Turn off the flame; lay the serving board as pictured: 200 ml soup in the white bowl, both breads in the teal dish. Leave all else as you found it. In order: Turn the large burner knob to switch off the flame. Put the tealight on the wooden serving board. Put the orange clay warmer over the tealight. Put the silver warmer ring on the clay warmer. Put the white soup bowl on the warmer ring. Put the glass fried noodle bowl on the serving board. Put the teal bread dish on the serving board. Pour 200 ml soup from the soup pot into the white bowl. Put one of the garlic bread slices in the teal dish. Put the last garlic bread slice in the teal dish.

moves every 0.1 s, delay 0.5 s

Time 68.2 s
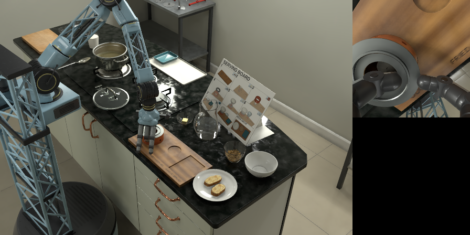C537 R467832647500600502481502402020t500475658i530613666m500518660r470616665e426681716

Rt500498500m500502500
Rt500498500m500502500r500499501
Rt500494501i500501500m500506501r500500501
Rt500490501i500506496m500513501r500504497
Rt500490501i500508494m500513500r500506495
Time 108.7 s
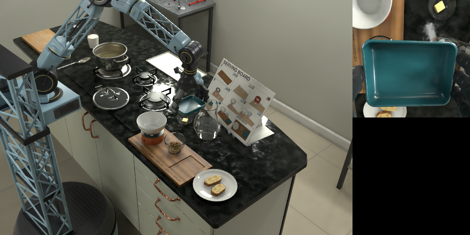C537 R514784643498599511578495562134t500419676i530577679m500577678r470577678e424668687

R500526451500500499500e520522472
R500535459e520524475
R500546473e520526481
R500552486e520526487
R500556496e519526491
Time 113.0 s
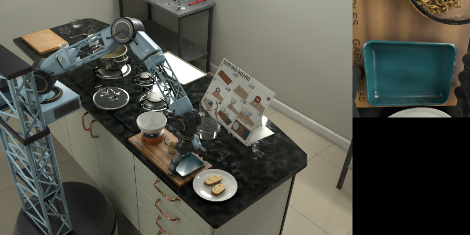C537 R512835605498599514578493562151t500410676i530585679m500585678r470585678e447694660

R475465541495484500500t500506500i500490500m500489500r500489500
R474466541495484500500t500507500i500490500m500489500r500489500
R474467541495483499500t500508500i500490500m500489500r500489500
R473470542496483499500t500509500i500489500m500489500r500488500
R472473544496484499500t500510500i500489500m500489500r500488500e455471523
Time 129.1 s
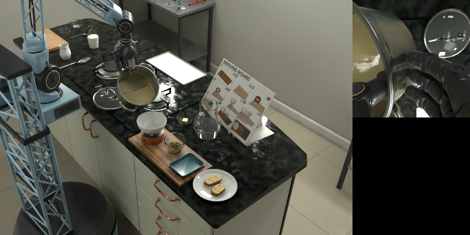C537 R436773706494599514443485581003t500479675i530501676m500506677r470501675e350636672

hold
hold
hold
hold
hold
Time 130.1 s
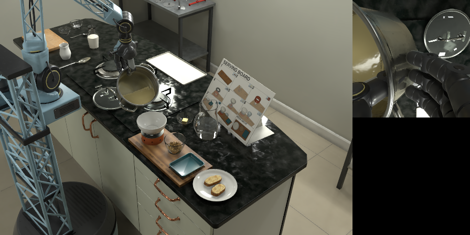C537 R436773706494599514443485581003t500479675i530501676m500506677r470502675e350636672

hold
hold
hold
R504494495499500500500i500489495
R508491491502500503500
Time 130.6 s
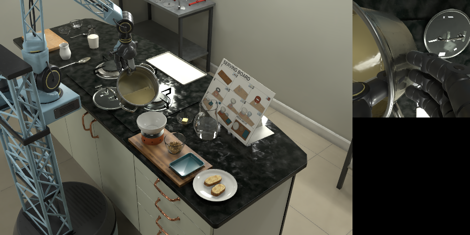C537 R436773706494599514443485581003t500479675i530501676m500506677r470502675e350636672

R511488488504500505500
R511488487505499506500
R511488487506499506500
R510488488505500505500
R509489489504500503500
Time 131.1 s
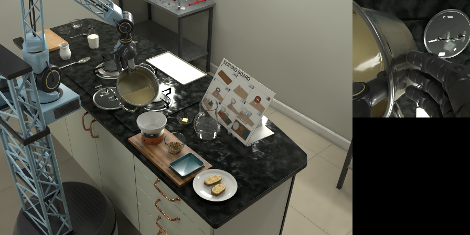C537 R436772705493599515443484581003t500479675i530501676m500506677r470502675e351636672

R506489490503500503500
R505489491502500502500
R506490492502500502500
R505490492502500501500
R505491493502500501500
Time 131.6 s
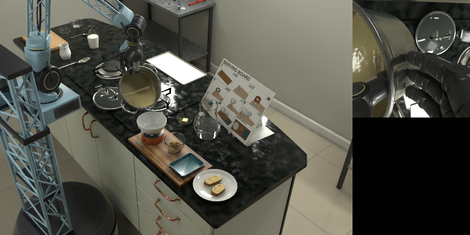C537 R442767699479593530447464577002t500479675i530500676m500505677r470501675e361638683

R503493495
R501495497499500499500t500522490i500492495
hold
R500497499498500499500
hold
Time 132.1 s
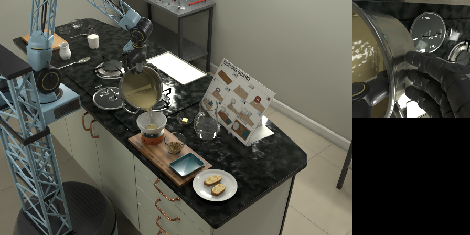C537 R444763696474589538449454573002t500479675i530499676m500504676r470501674e367639687

hold
R500496499499500499500
Re504502506
Re503501505
R500497499e503501505
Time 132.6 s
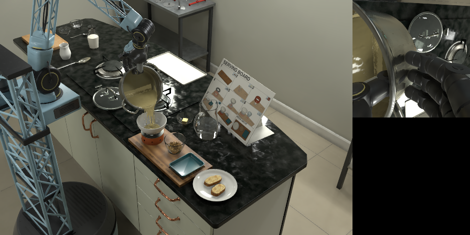C537 R444762695473588539450452572001t500479675i530499675m500504676r470501674e368639687

Re503501505
Ri500493497m500485492r500499500e503501505
Re503501505
Re503501505
Re503501505
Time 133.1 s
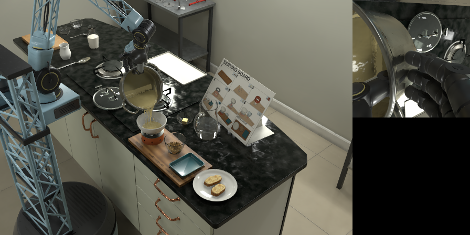C537 R445762695472587540450451572001t500479676i530499675m500504676r470501674e369640687

Re504501505
Re504502505
R500496498e504502506
Re504502506
Re504502506
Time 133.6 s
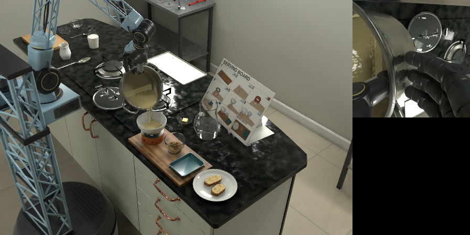C537 R445762695472587540450452572001t500479676i530499675m500504676r470501674e369640687

Rt500523489i500494497e504502506
Re504502506
Re504502506
Re504502506
Re504502506
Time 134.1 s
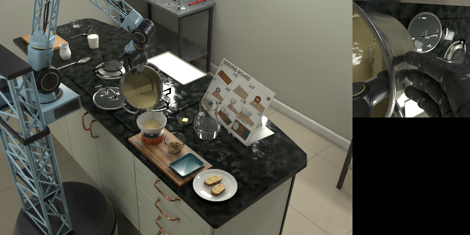C537 R445762695472587540450452572001t500479676i530499675m500504676r470501674e369640687

Re504502506
Re504502506
Re504502506
Re504502506
Re504502506
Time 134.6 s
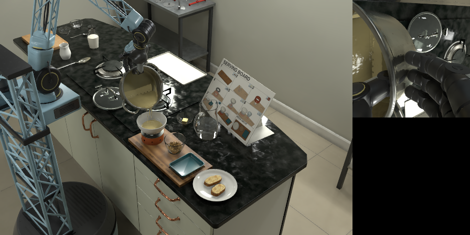C537 R445762695472587540450452572001t500479675i530499675m500504676r470501674e369640687

Re504502506
R501496498499500499500e503503506
R501495497500500500500e506504507
R502495496501500500500i500495498m500486493r500499499e508504503
R502494495501500500500e507503498
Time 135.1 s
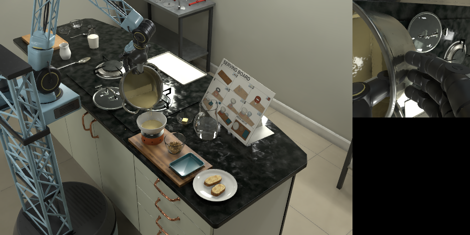C537 R445762695472587540450452572001t500479675i530499675m500504676r470501674e369640687

R502494494501500500500e507503498
R502494496e506503498
R502495497500500499500e505503498
R501495497e504502498
R500496498499500499500e503501497
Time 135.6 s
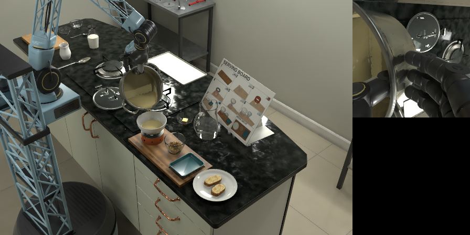C537 R445761694470586543451448570001t500479675i530499675m500504676r470501674e372641691

Re501500496
Re500500495
Re500500495
Re500500495
Re500500495
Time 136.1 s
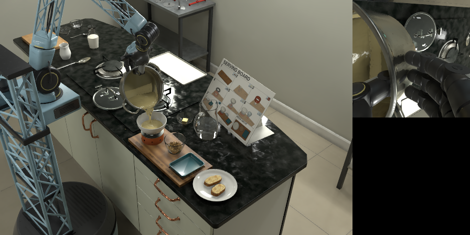C537 R446760692469584545452445568001t500480675i530499675m500504676r470501674e375642692

Re500500495
Re500500495
Re500500495
Re500500495
Re500500495
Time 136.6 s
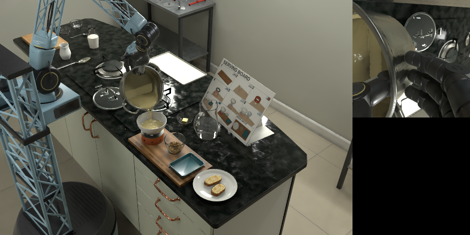C537 R446760692469584545452445569001t500480675i530499675m500504676r470501674e375642692

Re500500495
Rt500523488i500496498e500500495
Re500500495
Re500500495
Re500500495
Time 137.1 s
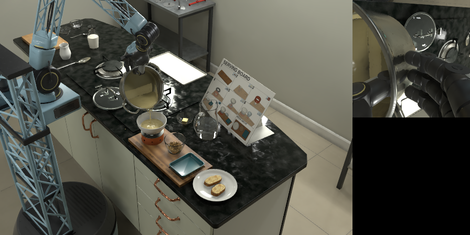C537 R446760692469584545452445569001t500480675i530499675m500504676r470501674e375642692

Re501500495
Re501500495
Re501500495
Re501500495
Re501500495
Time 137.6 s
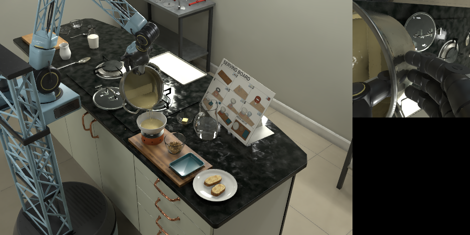C537 R446760692469584545452445569001t500480675i530499675m500504676r470501674e374642692

Re501500495
Re501500495
Re501500495
Re501500495
Re501500495
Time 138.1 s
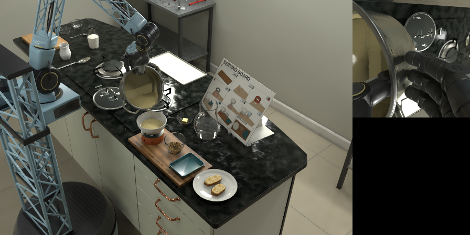C537 R446760692469584545452445569001t500480675i530499675m500504676r470501674e374642692

Re501500495
Re501500495
Re501500495
Re501500495
R498498501497500498500e496500494
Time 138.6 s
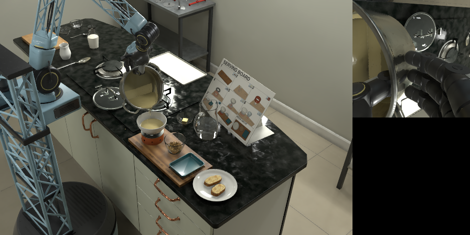C537 R446760692469584545452445569000t500480675i530499675m500504676r470501674e374642692

R495503506494500496500e486497491
R491508511491501493500e476494487
R488512516487501490500e467491482
R487515519485500489500e465491478
R486516520484500488500i500493496m500489495r500496498e467493474
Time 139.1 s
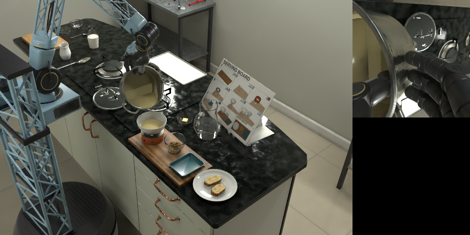C537 R446760692469584545452445569001t500480675i530499675m500504676r470501674e374641692

R487514519485501488500e470495473
R487511518485501488500e475496473
R488509518485500488500e480498474
R488508519485500488500e485499477
R488508519483500488500e490500481
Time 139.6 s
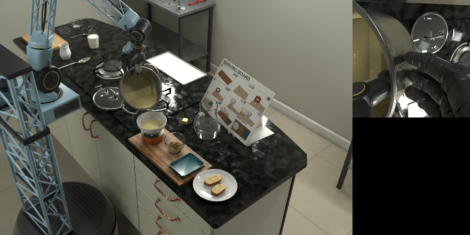C537 R441768699478593530447463576001t500480675i530499675m500504676r470501674e360637685

R486510522481500486500e492500485
R484514526478500484500e494500492
R486514526479499483500e497502503
R490513519482499486500e501503515
R493514512482500487500t500522489i500490495m500486494
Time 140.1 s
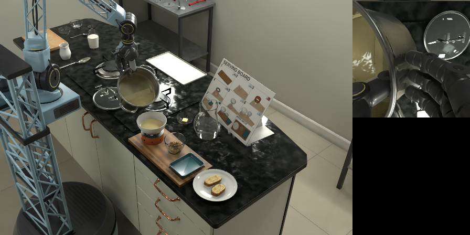C537 R436775706491599513444484582001t500480675i530500676m500505676r470501674e353636679

R489518518481498486500
R484518533482495486500
R482511542487491490500
R481504544492489494500
R480501547495487495500i500488494r500494497
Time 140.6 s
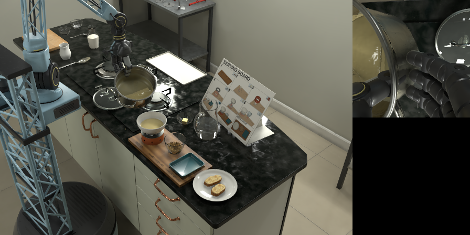C537 R432780713507599489444513582002t500480675i530501676m500506677r470502675e350636678

R480500550496486496500
R480499551496486496500e490505523
R481499549496487497500e489506524
R480499549496487496500e488506524
R479500549497486496500e488506524
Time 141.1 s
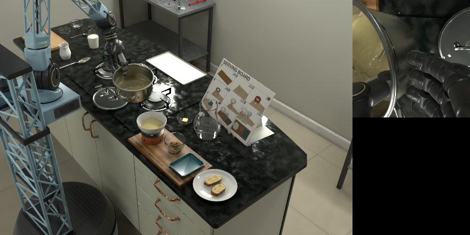C537 R425788730526592471439539569003t500480675i530502677m500507677r470502675e350639698

R478501548497486496500m500484493e487507524
R477503547497486496500e486508525
R475504546497487496500e485509525
R474505546498487495500e484509525
R472506544498487495500e483509524
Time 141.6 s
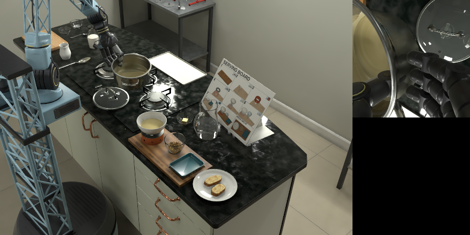C537 R415789756536590476426543552003t500480675i530502677m500507678r470503675e345641709

R471507543498486495500e482510524
R470508542498486495500e481510523
R469510541498486495500e480511523
R469510540498487495500e479513523
R468511539499487495500t500521490i500487493m500483492e478513522
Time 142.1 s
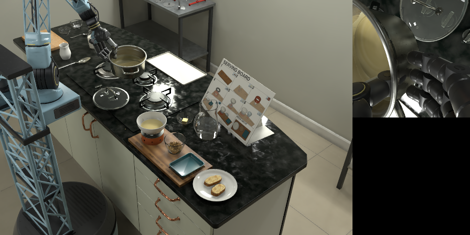C537 R405792778542589484417545534003t500480675i530502677m500507678r470503675e341645718

R468511539500487494500e477513521
R467511539500486494500e477514521
R468510539499486494500e476515520
R468511538499487495500e476516520
R473514533500489495500e477517520
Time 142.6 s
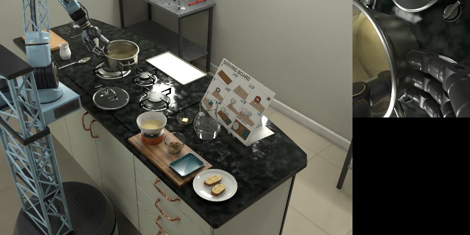C537 R388798802547588494413548511003t500480675i530502677m500507678r470503675e333652733

R483520520500493496500e479517519
R493520508501497496500
R499511500
hold
Rm500482491r500492497
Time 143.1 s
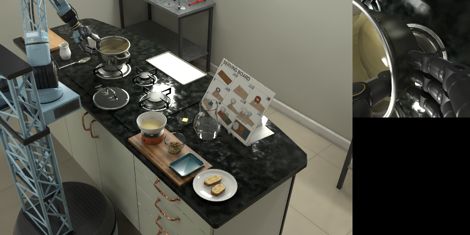C537 R372805822550586504414550490003t500480675i530502676m500507678r470503675e325660744

hold
R500497500501500496500
R500497499502500495500
hold
R499499497500500495500
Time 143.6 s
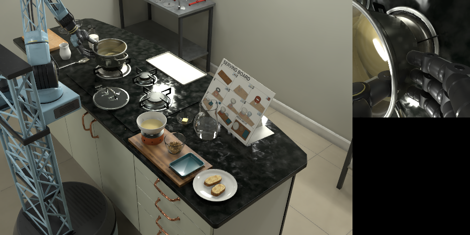C537 R369813826550586507415551486003t500480675i530502676m500507678r470503675e322664748

R498502496497500495500
R498506495496500495500
R498507496497500495500
R499507497t500520491m500481491r500492496
R499506499500500496500
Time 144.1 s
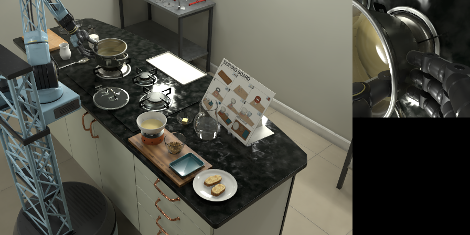C537 R370813826551586508416552487003t500480675i530502676m500507678r470503675e321664748

R500504499
hold
R500499499
hold
Rt500519492i500489495m500482491
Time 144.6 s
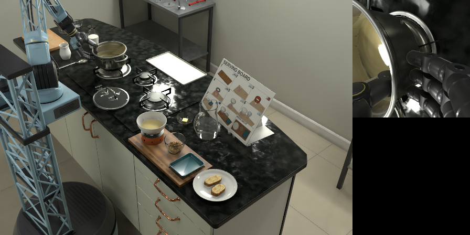C537 R369817824553585504416553484003t500480675i530502676m500507678r470503675e320668752

R501502499501500501500t500509496i500495497m500491496r500497498
Rt500499500i500501500m500500501r500501500
Rm500501500
Ri500502501m500502500
R500501500500500498500t500499500i500502501r500501501
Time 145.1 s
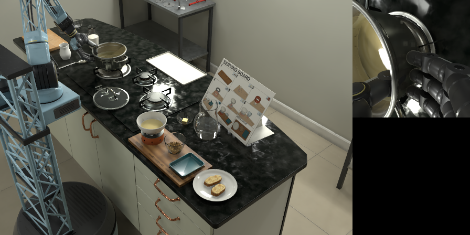C537 R369818824553585503417553483003t500480675i530501676m500507678r470503675e320668752

Ri500503500m500502500r500502500
Rt500495499i500507500m500506500r500508500
Rt500490500i500515501m500514500r500519501
Rt500486500i500519501m500518500r500521502
Rt500487501i500520502m500517501r500518503
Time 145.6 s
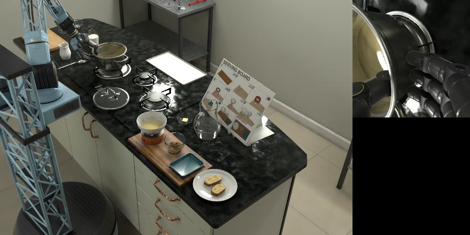C537 R369818824552585503416552484007t500478675i530502676m500508678r470504675e321668752

Rt500489500i500518501m500513500r500513501
Rt500494500i500512501r500508501
Rt500498500
hold
R500494500501500500500t500502500r500501500
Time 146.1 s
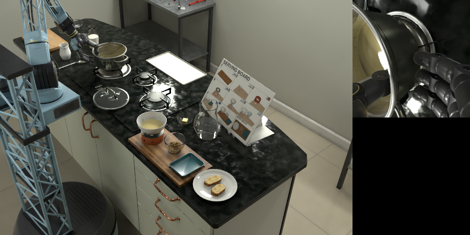C537 R369818824553585503416552484032t500467675i530518677m500523678r470523677e320668752

R501484501503500499500t500503500
R501473501504500499500
R501467501504500499500t500503500
R499461501503500499500
R495455500502500500500
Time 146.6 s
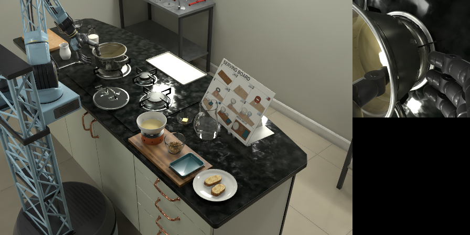C537 R369818824553585503416552484049t500460676i530533678m500533678r470533678e320668752

R492456499501500500500
R493463498
R496477499
R498489500
hold
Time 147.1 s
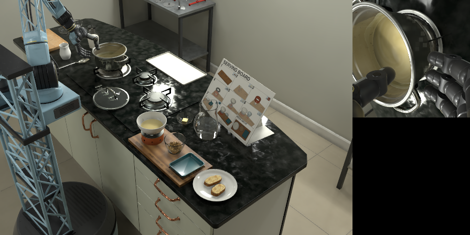C537 R369803825554584509417554487046t500464676i530533678m500533678r470533678e322658740

hold
hold
Rt500496502i500507502m500504502r500507502
Rt500482505i500525504m500519504r500527504
Rt500466505i500559498m500535504r500563496
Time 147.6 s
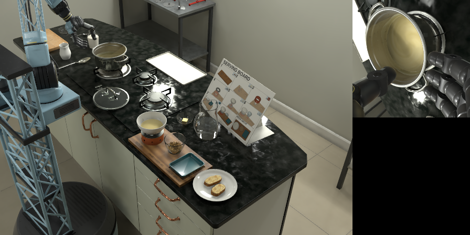C537 R366790824553584509417554487046t500464676i530533678m500533678r470533678e324653733

Rt500453500i500571485m500548499r500575482
Rt500460496i500556481m500538496r500560477
Rt500475495i500530485m500523495r500529485
R500500500t500487496i500515490r500514490
Rt500492497i500510493m500504499r500506495
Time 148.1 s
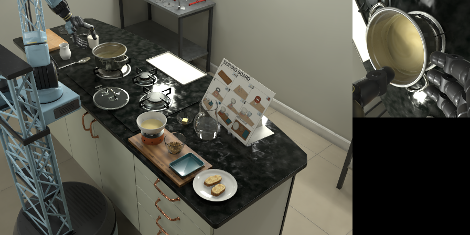C537 R366790824554584509417554487066t500455679i530549682m500544681r470550682e324653733

Rt500496499i500509493m500500499
R504499494501502500500t500502499m500495500
R511499484503506500500t500507500m500492500r500501499
R520498472505511500500t500510500m500491500e500491485
R528497461506515501500t500510500m500490500e503489480
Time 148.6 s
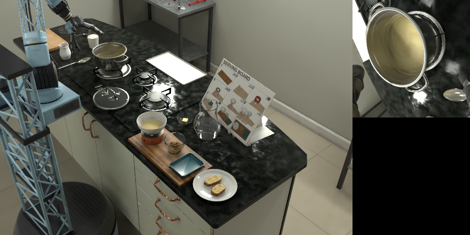C537 R366790824554584509417554487152t500411677i530618663m500589678r470621660e324654733

R532496456507517501500t500510500m500490500
R534496453507518501500t500508500m500489500
R534496453507518500500t500506499m500489500
R533496454507518500500t500506499m500489500
R533496454507518500500t500507499m500489500
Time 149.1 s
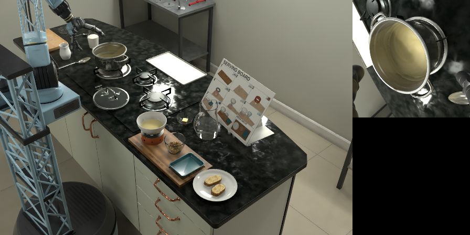C537 R371790819554584508416555496143t500415676i530625657m500582678r470624657e324652730

R534496453507519501500t500508500m500489500
R534496453507519501500t500508500m500489500
R534496454507518501500t500509500m500488500
R533496454507518500500t500509500m500488495
R534496453507518500500t500509500m500488490
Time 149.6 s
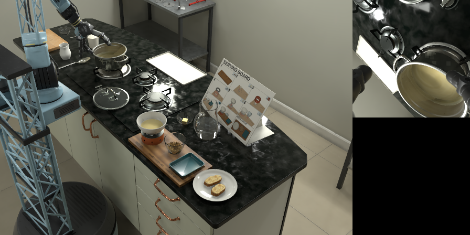C537 R389788793555584502420551532112t500428676i530625657m500563678r470625657e331644715

R534496453507518500500t500509500m500489486
R534496454507518500500t500509500m500496493
R534496454507519501500t500509499m500496493
R534496454507518501500t500510494
R534495453508518500500t500511489m500498496
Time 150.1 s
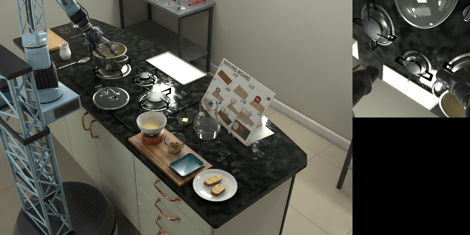C537 R404786771553585496433545560086t500438676i530625657m500547677r470625657e337640704

R534495453508518500500t500511485
R534496453507518500500t500509494i500499501m500496498r500499501
R534496454507518500500t500507502i500496503m500488496r500494505
R534496453507518500500t500498500i500499500m500501500r500500499
R534496453507519500500t500500495i500501499m500504501r500502499
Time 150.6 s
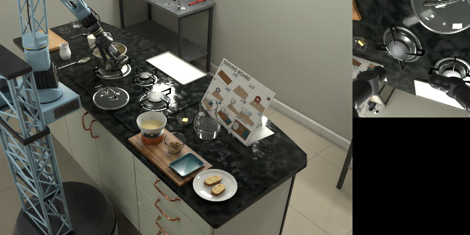C537 R421784748550586491456534583061t500451675i530625657m500535663r470625657e344637691

R534496453507519500500t500498494m500507502
R534496454507518500500t500499497
R534496452507518500500t500499499
R535497452507518500500e506501514
R532499458506516500500e507502521
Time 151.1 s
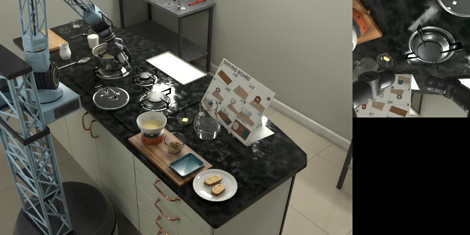C537 R440782721545589488488519597043t500464664i530622659m500530659r470622659e349636678

R526499466505513499500e508503523
R522500469504512499500
R521501471504511499500
R520503472504511500500
R520503472504511499500e517505517
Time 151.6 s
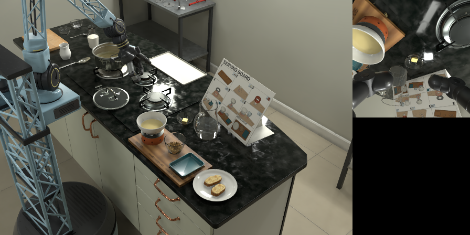C537 R457781697539591486520506598048t500463659i530624657m500535661r470625657e352636682

R520502472504511499500e518506518
R522503470504512499500e523507519
R524505465505514500500e529509518
R527507461506515499500e534511517
R528508459506516499500e538514516
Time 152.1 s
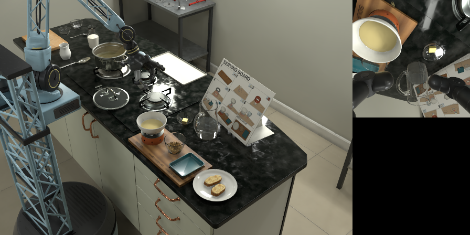C537 R467781682537592486540498592048t500463659i530624657m500535661r470625657e359638690

R528508458506516498500e542516515
R528510460506516498500e542517511
R527510462505516498500
R526512462505516498500
R527512461506516498500
